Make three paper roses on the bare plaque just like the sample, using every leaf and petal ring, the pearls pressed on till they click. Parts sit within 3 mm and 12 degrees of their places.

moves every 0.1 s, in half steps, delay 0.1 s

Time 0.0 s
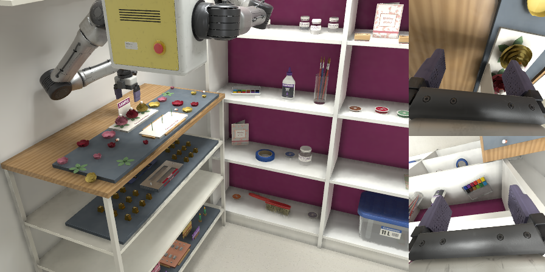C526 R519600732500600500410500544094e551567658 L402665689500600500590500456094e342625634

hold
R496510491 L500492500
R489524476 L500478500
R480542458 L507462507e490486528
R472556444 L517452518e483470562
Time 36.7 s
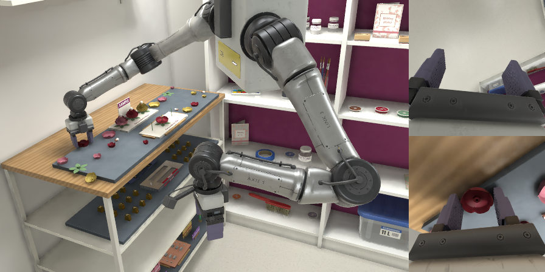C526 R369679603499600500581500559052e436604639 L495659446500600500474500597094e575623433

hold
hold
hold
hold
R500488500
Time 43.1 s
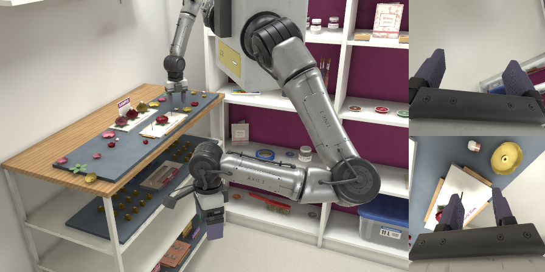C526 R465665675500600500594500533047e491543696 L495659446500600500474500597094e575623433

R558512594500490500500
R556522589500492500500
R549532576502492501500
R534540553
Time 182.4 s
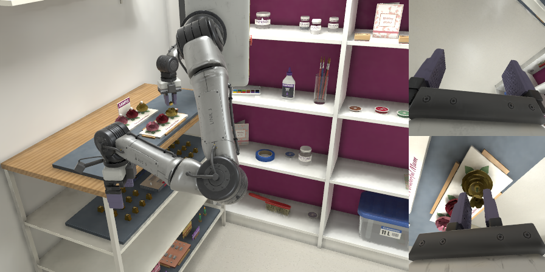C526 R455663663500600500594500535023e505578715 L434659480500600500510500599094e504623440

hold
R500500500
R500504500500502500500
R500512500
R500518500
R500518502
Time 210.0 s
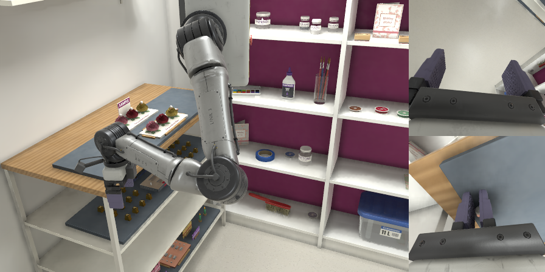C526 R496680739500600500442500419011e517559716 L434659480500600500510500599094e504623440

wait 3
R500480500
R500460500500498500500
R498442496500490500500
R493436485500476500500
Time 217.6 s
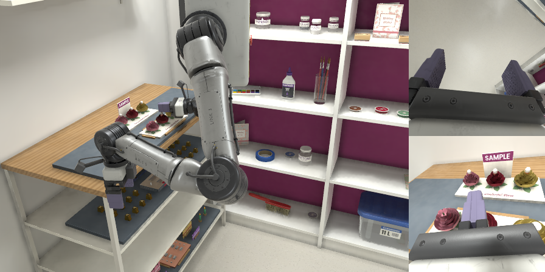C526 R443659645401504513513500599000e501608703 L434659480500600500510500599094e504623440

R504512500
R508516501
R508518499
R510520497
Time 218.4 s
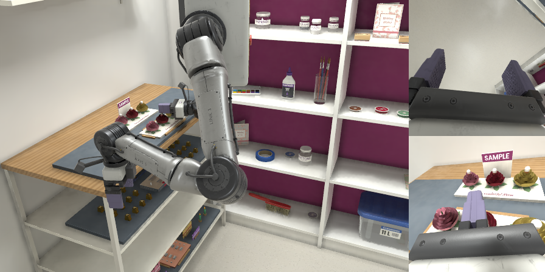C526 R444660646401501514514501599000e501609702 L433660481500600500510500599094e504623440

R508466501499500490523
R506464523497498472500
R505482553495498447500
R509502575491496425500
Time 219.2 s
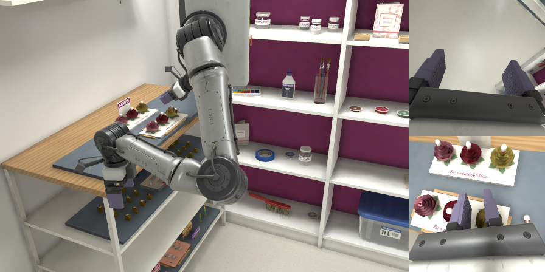C526 R448657664424565508510499599023e509571716 L434659480500600500510500599094e504623440

R515514552494498443500
R515518550495498445500
R513522550495500447500
R515530550495500445500
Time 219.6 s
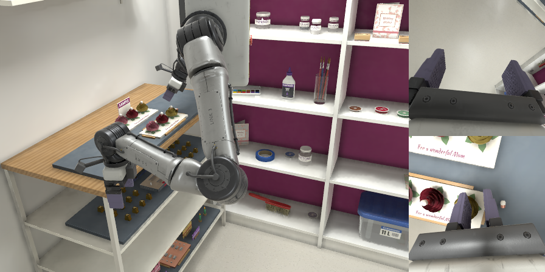C526 R451660675456589504509500600023e512563717 L434659480500600500510500599094e504623440

R517550552496498441500
R518566546496496441500
R513564527496498457500
R509548511496498476500
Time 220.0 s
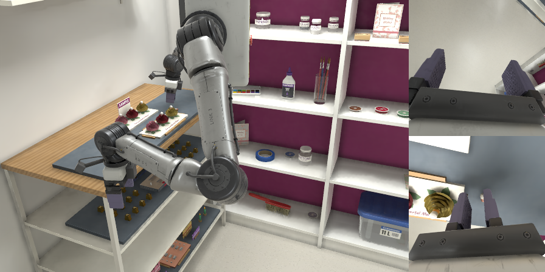C526 R453671685493600501507500600023e506570716 L434659480500600500510500599094e504623440

R506528503
R502510500500500496500
hold
hold
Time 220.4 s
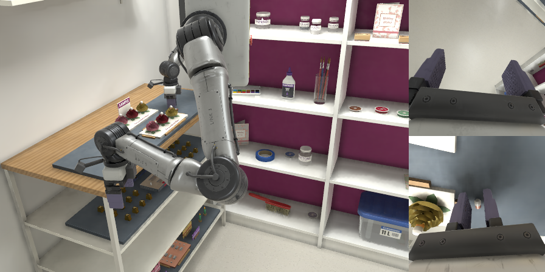C526 R454676685500600500507500600023e504573716 L434659480500600500510500599094e504623440

R500506500500506500500
R500514500500512500500
R498522500500510500500
R498524500
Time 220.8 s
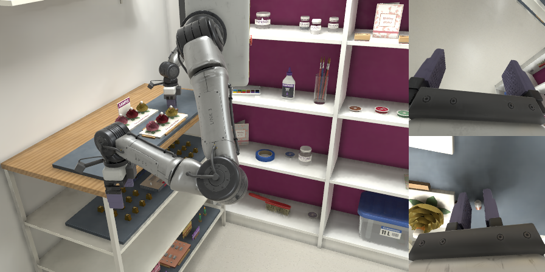C526 R454677686500600500512500599023e504574716 L434659480500600500510500599094e504623440

R500516500
R502506500
hold
R500500500500500500477
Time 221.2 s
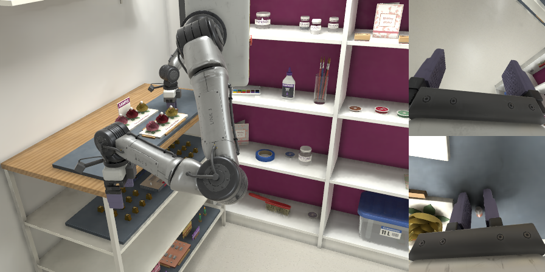C526 R454680686500600500513500599023e503576715 L434659480500600500510500599094e504623440

hold
hold
hold
hold
hold
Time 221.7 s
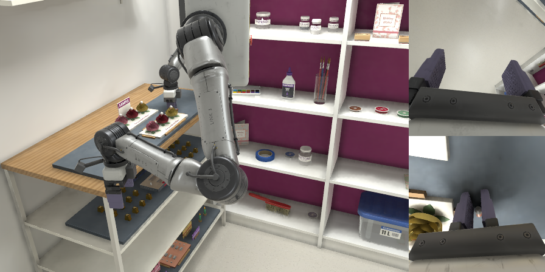C526 R454680686500600500513500599012e503576715 L434659480500600500510500599094e504623440

hold
hold
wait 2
R500482500
R500460498
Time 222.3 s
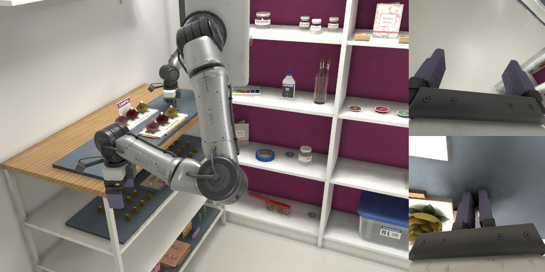C526 R454679685500600500513500599011e503575715 L434659480500600500510500599094e504623440

R498444496
R497438488
R492430463
R486430436500500502500
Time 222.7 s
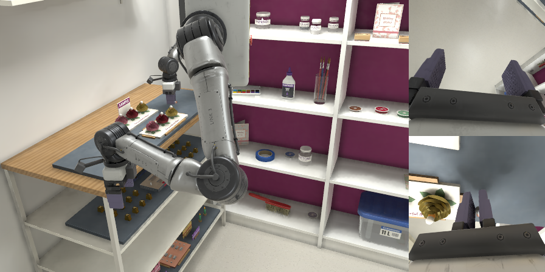C526 R454666682500600500513500599011e506568716 L434660480500600500510500599094e504623440

R479444411502500516500
R473466403505500533500
R473482411505500549500
R473492427506500559500e484530494
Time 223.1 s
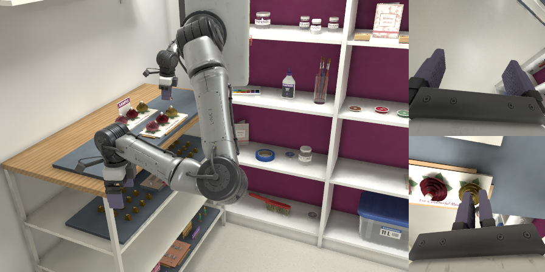C526 R448658664480598504513499599011e504572716 L434659480500600500510500599094e504623440

R476494435508500563500
R474492439508500565500
R476494441507500567500
R476492441507500571500
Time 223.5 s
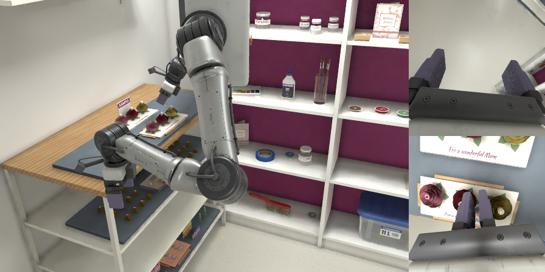C526 R443657651439579509513499599011e501582714 L434659480500600500510500599094e504623440

R476490437509500575500
R476490433510500577500
R477494423512500582500
R478498415510500581500
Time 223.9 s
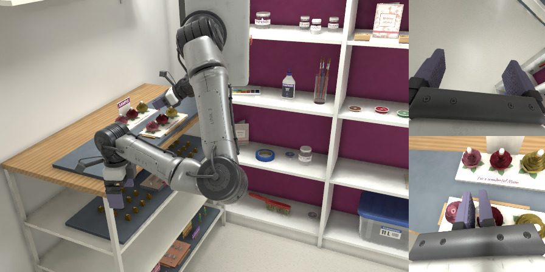C526 R439655638407536513514500599011e499605704 L434659480500600500510500599094e504623440

R483508426508500563500
R489518451506500539500e483566446
R494516477
R497506494501500506500
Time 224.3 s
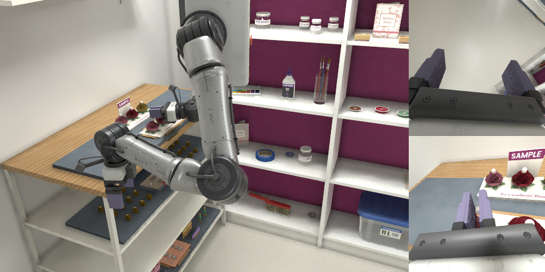C526 R436658627401504514514500599011e497621692 L434659480500600500510500599094e504623440

hold
R500500502500500500500
hold
R500500500
R500502500
R498506500
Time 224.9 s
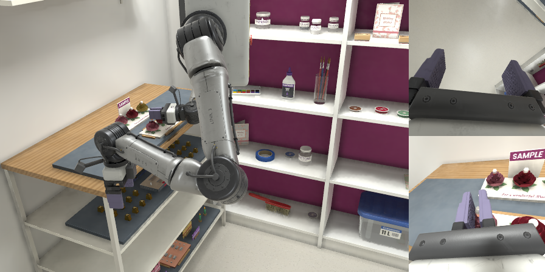C526 R436658627401504514514500599011e497621692 L434659480500600500510500599094e504623440

R498508502
R498512502
R500512500
R500512498
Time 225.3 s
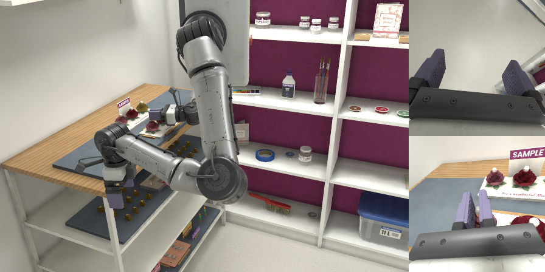C526 R436660627401504514514500599011e497621691 L434659480500600500510500599094e504623440

R500510500
hold
hold
R500500500
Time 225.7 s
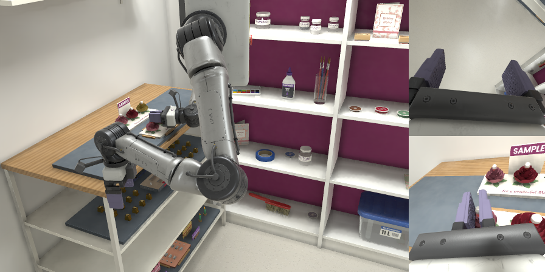C526 R436662627401504514514500599011e497622691 L434659480500600500510500599094e504623440

hold
R500500500500500500510
hold
hold
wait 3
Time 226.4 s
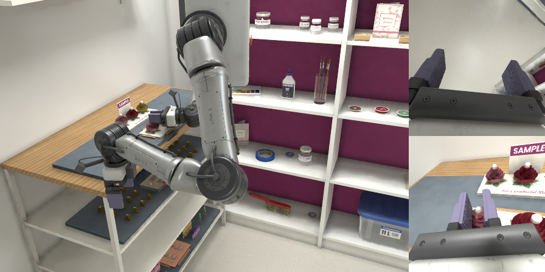C526 R436662627401504514514500599021e497622691 L434659480500600500510500599094e504623440

R500496500
R500492500
R498488500
R492488501
R490490501
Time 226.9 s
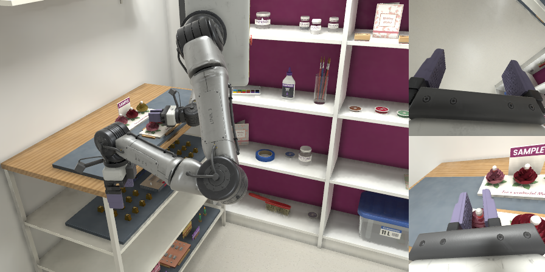C526 R436660627401504514514500599021e497621692 L434659480500600500510500599094e504623440

hold
R498498500
R500500500500500500479
hold
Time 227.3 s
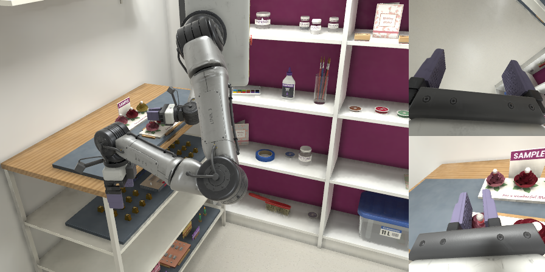C526 R434659627401504514514500599021e496621692 L434659480500600500510500599094e504623440

hold
hold
hold
hold
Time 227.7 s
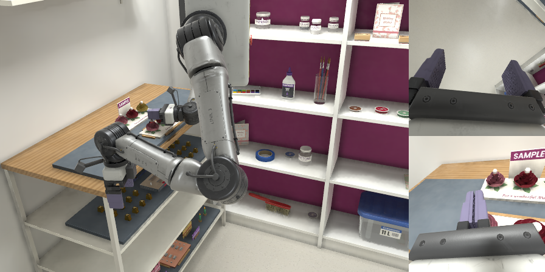C526 R434659627401504514514500599000e496621692 L434659480500600500510500599094e504623440

R500502500
R500506500
R502510500
R504514500
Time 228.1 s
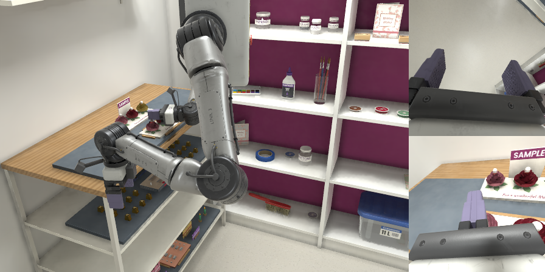C526 R434660627401504514514500599000e496621692 L434659480500600500510500599094e504623440

R506514501
R508518501
R510520499
R510520501
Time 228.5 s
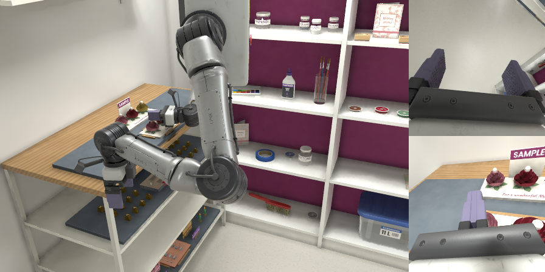C526 R435660627401501514514501599000e497622691 L433659480500600500510500599094e504623440

R510520501
hold
hold
R510504501
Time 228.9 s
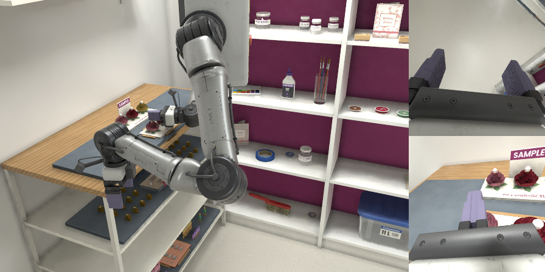C526 R435660627401501514514501599000e497622691 L433660480500600500510500599094e504623440

R510488501501500492540
R512466501501500494540e498482516
R510446501500500498540
R520428498500500500540
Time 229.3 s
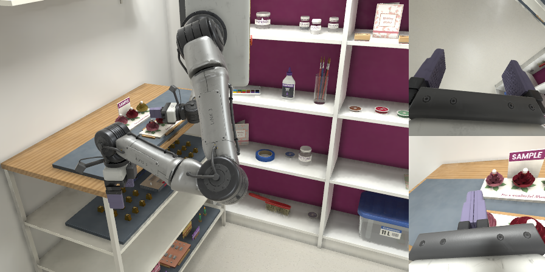C526 R437656627401504514514500599004e497620693 L434660480500600500510500599094e504623440

R539418494500500500540
R553416493500500500533
R555422493
R547436495e517486512
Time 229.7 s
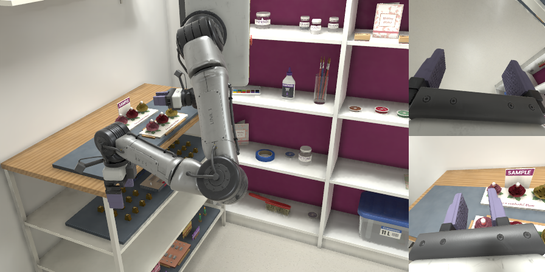C526 R446638626401505514514500599044e502615698 L434659480500600500510500599094e504623440

R533454495
R516476498
R506492499
hold
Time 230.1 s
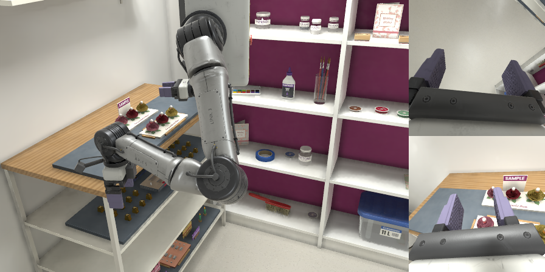C526 R451632625401504514514500599050e503614699 L434659480500600500510500599094e504623440

hold
hold
hold
hold
